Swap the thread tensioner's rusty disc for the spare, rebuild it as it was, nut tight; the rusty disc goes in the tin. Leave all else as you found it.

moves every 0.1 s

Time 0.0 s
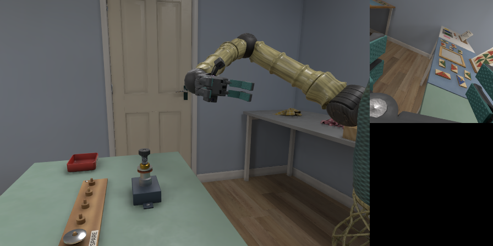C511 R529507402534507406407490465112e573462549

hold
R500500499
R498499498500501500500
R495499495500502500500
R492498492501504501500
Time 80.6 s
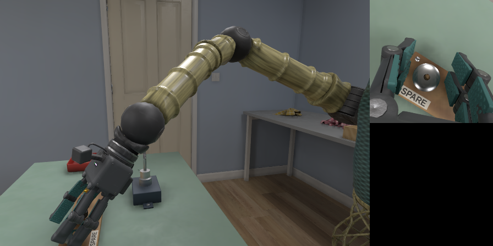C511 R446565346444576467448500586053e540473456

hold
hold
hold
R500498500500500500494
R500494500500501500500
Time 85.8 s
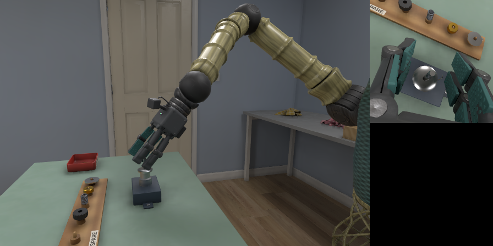C511 R470548396439575475463500593053e560443498

R476482507500502499500
R464490510501502499500
R456501512501502500500
R453510513500502500500
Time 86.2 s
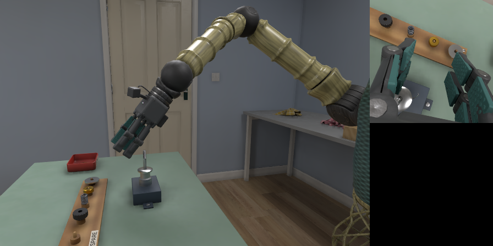C511 R456543400439576478465500594053e557447498

R453517513500502501500
R455522513500502501500
R462527511500503500500
R469530509
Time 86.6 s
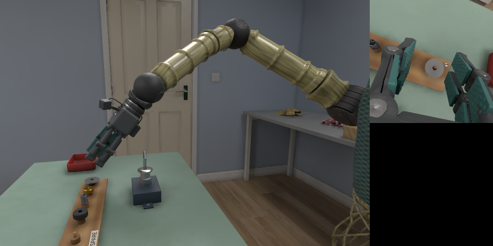C511 R439550405439577479468500595053e548459496

R480529505500502501500
R489526502
R496518500500502501500
R500512500
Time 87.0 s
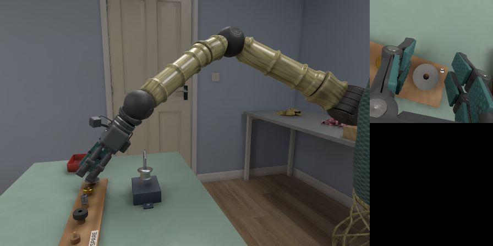C511 R431563407438577481471500596053e544466492

R501505500
hold
hold
R500500499500500500494
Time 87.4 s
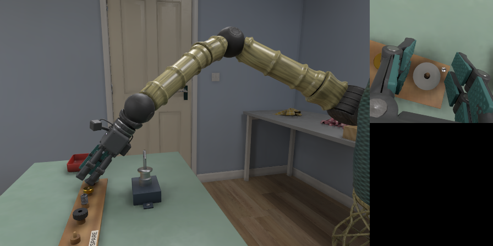C511 R431565407438576482472500596053e543466492

hold
R500500500
hold
R501499500500500500485
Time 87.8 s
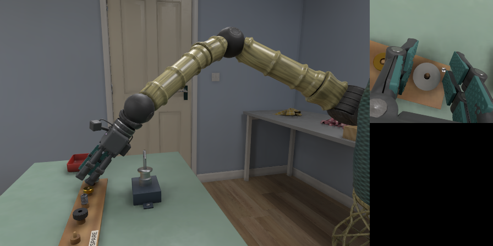C511 R431565407438576482472500596044e543466492

hold
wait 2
R500499500
R500495500
R501488500500499500500
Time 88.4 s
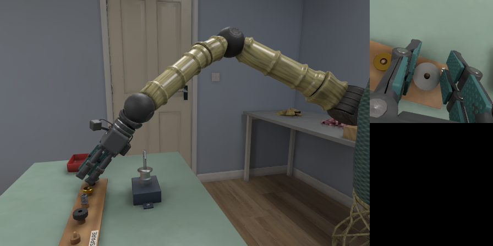C511 R431564407438576482471500596038e543466492

R502478499
R505469498500498500500
R514465495500498500500
R524465493500498500500e517475508
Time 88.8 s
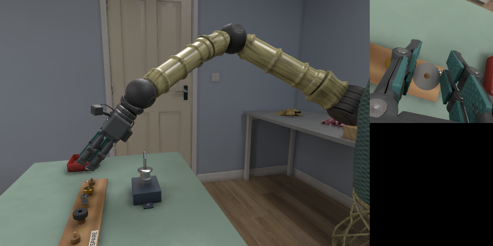C511 R433552406439576480469500595038e547461496

R533469491500498500500
R539473489500498500500
R543479488500498500500
R544483488500498499500
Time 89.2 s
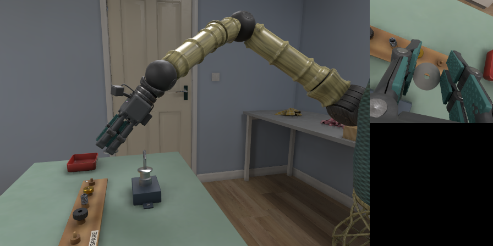C511 R450541402438576478466500594038e556449499

R543487488500498499500
R539490488500498499500
R532494490500498499500
R525497493500498500500
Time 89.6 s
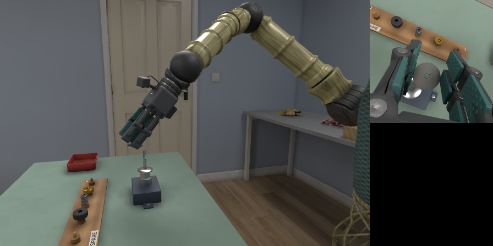C511 R465536397439576476464500593038e563441500

R517501495500498500500
R509502497
R503502498500499499500
hold
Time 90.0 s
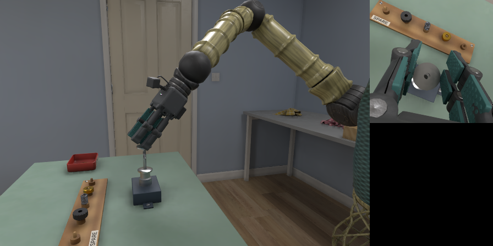C511 R471537395440576475461500592038e564440501

hold
hold
R501501500
R501503500
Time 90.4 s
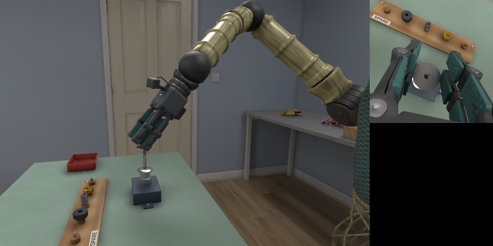C511 R471537396441576475461500592038e564440501

R501505500
R501506499
R500510499
R500514500
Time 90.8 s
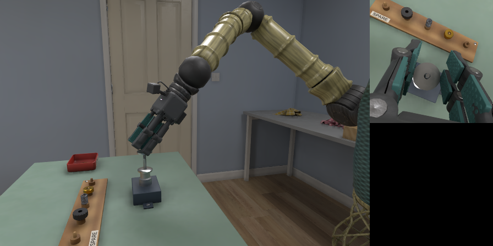C511 R471541395441576475461500592038e563441500

R500516500
R501516500
R501517500
R500516499e496503493
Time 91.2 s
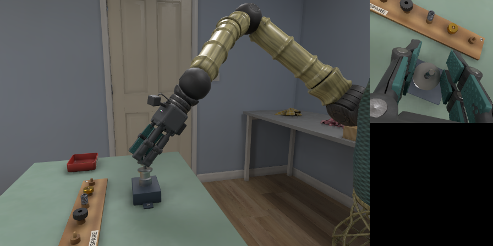C511 R471548396440576475461500592038e560443498

R500511499
R501505499
R501502500
hold
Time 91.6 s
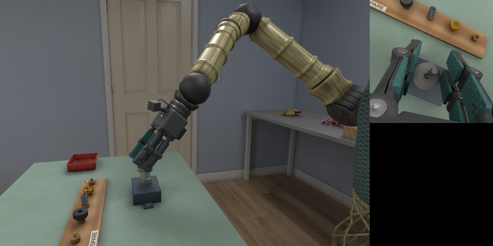C511 R471551396440576475461500592038e560443497

hold
hold
R500499500500500500515
hold
hold
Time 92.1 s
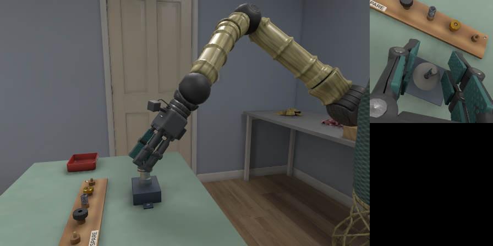C511 R471551396441576475461500592043e560444497

hold
R500498499
R500493499500501501500
R496486499500502501500
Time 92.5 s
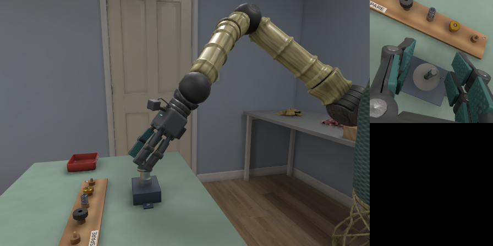C511 R471550395440576475461500592053e560443497

R490481499500502500500
R479482498500502500500
R467487497500502500500
R457495496500503500500
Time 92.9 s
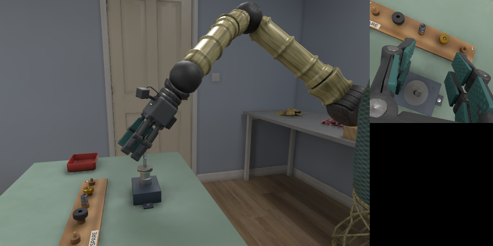C511 R462542395439576477465500594053e559444495

R453504495500503500500
R455512494500502500486
R457520495500502501500
R464527497500503501500
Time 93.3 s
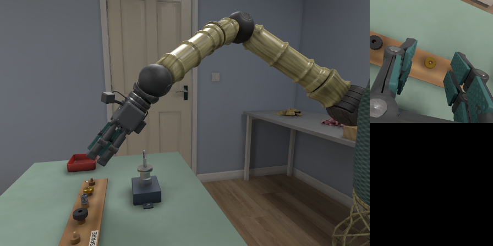C511 R442547393439577479468500595042e550454488

R474532497500503501500
R485532497500502501500
R493528499500502501500
R498521500500502501500
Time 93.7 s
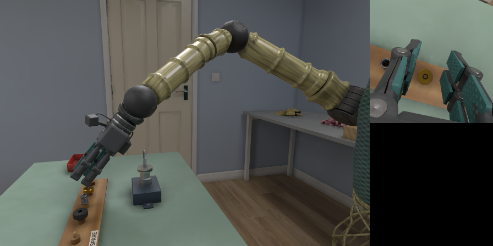C511 R434560392438576482472500596039e544463481

R500514500500502501500
R501507499
hold
hold
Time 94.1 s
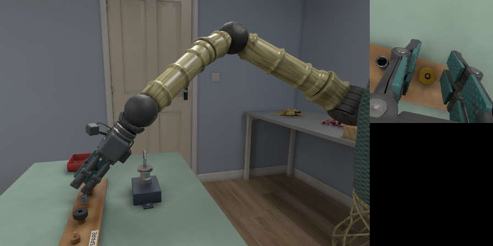C511 R434564392437576483474500596039e543464479

R500500501
hold
hold
R501500500500500500494
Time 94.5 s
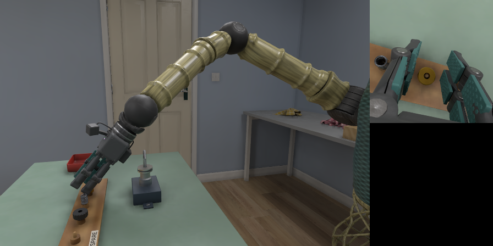C511 R434564392437576483474500596039e543464479

R501500500500500500479
hold
R500500500
hold
R500499499500500500493
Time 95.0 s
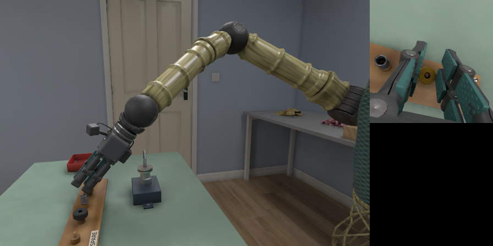C511 R434564392437576483474500596024e543464479

R500494499500500500504
R501487500500499500500
R503475500500498500500
R507465500500497500500
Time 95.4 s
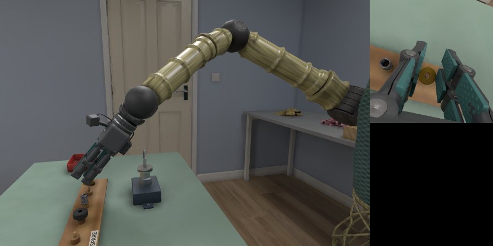C511 R435557392437576482472500596025e544462481

R519461501500497500500
R530462503500497500500e520471519
R540467504500497500500e524469520
R546474504500497499500e524471521
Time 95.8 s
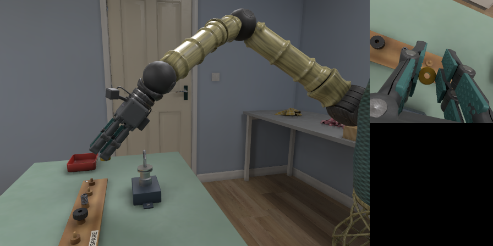C511 R449541393438575479467500594025e553450489

R547481504500497499500
R545485504500497499500
R538491503500497499500
R531495503500497499500
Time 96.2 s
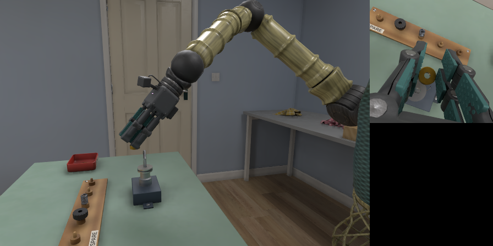C511 R466536395439575476464500593025e562440498

R520500502
R511502500501498499500
R504502499
R502501500500500500500
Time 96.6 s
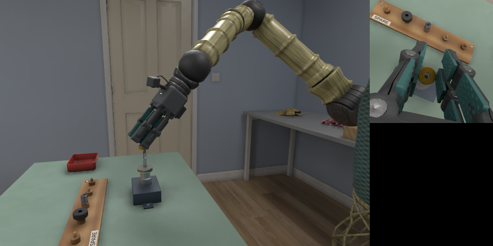C511 R471536395440576475461500592025e564439500

R501500500
hold
hold
hold
R500500500
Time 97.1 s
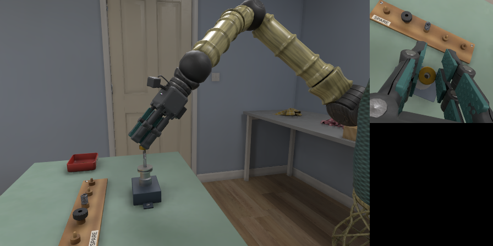C511 R471536395440576475462500592025e564439500

hold
hold
R500502500
R501504500
R501505499
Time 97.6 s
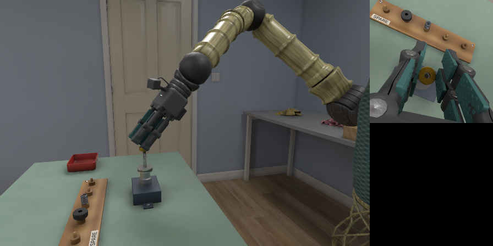C511 R471537396440576475462500592025e564439500

R500506499
R500512500
R501519500
R501522500
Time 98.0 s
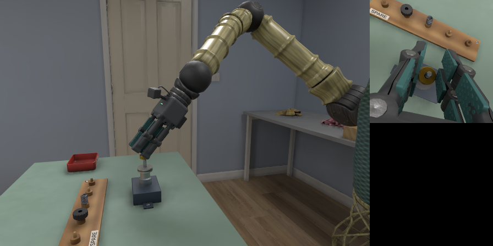C511 R472544395440576475462500592025e562441499

R500520500
R500515500
R500507500
hold
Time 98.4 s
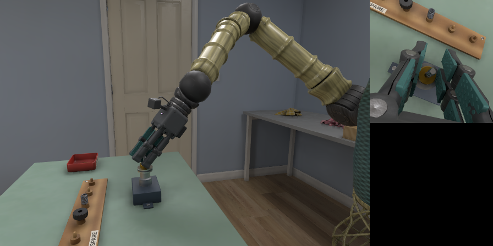C511 R471549396440576475462500592024e560443497

hold
hold
R500501499500500500514
hold
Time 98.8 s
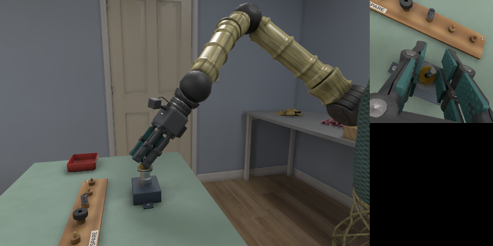C511 R472549396440576475462500592029e560443497

hold
hold
R500498500
R498496499
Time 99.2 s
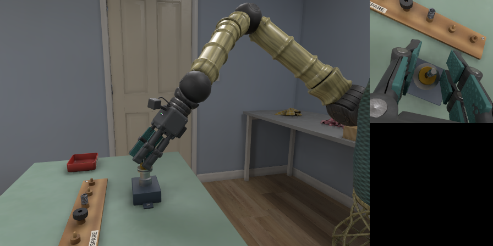C511 R471549395440576475462500592038e560443497

R495493497
R486493491500499500500
R475496485
R465502480
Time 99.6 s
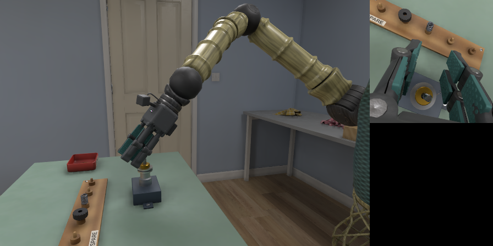C511 R463547391440576475461500592038e558445494

R460506477500500500493
R459510475
R459514476
R464520478500499501500
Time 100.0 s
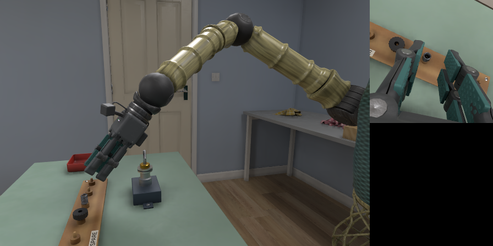C511 R445552381441577475461500592031e548456482

R471524483
R482524489
R491523494
R497517498
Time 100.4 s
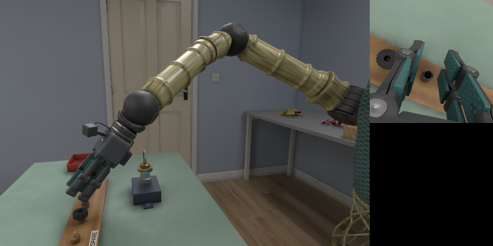C511 R438563376441576474460500592031e542466475

R499511499
R500504500
hold
hold
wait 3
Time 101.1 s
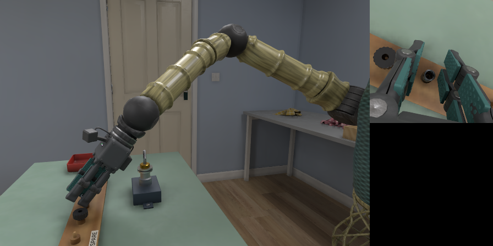C511 R438564376440576474460500592031e541467474

hold
R500500501
hold
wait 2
R501499500500499500491
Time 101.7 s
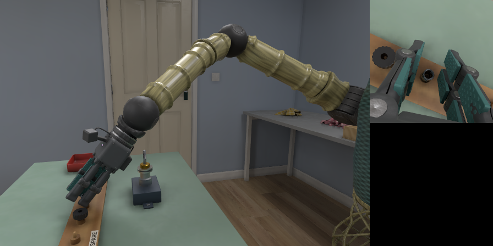C511 R438564377440576474460500592031e541467474

R501499500500499500477
hold
hold
R500500500
R500499500
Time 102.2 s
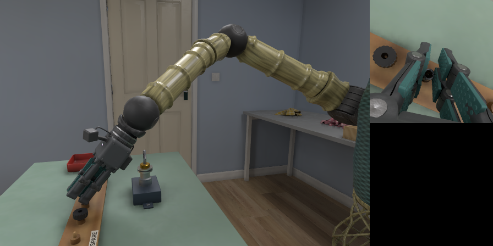C511 R438564377441576474459500591014e541467475

R500494500500501500504
R501487500e504492500
R504477502e507487505
R509468505e510482511
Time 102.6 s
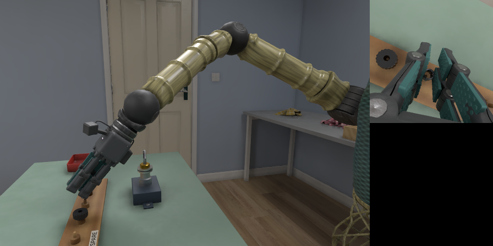C511 R438561377440576474460500592014e543464476

R520466511
R530466517
R538469521
R540473522
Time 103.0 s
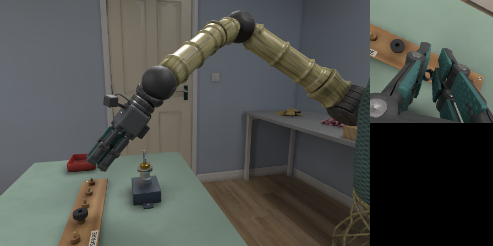C511 R448546383440576474460500592014e552451486

R539479523500501499500
R537483521
R532487518
R525491514e517485515
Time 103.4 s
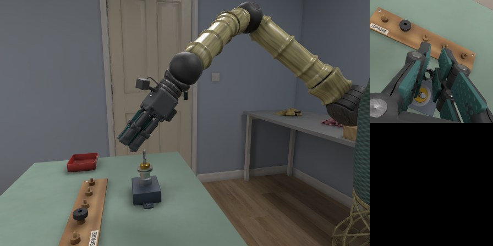C511 R467537393440576474461500592014e561441498

R516497509e511490508
R509501504e505496504
R504502502e502499502
hold
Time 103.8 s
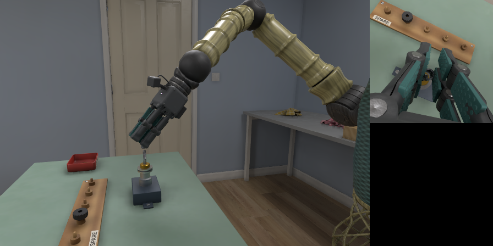C511 R471536396440576474461500592014e565439500

hold
hold
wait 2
R500501499
R500503499
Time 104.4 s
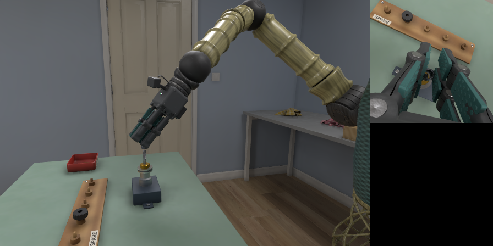C511 R471536396440576474461500592014e565439500

R500505500
R501507500
R501511500
R500515500
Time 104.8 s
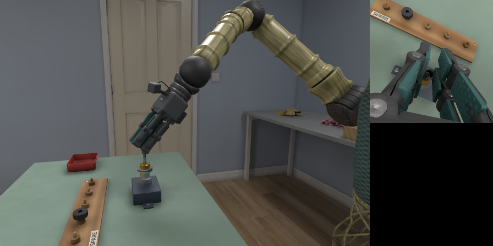C511 R472541396440576474461500592014e564440499

R500516499
R500515499
R501511500
R501506500
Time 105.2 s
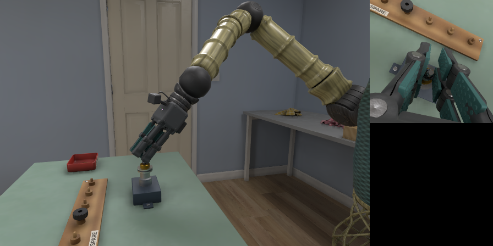C511 R472546396440576474461500592014e562441498

R500502500
hold
hold
R500500500500500500517
hold
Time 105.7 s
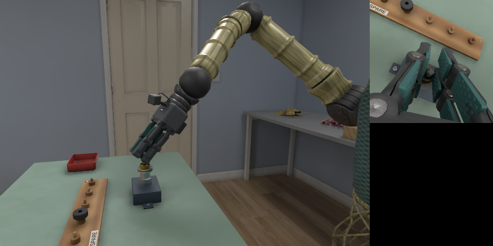C511 R471547396441576474461500592015e561442498

hold
hold
R500499499
R499496498503497498500
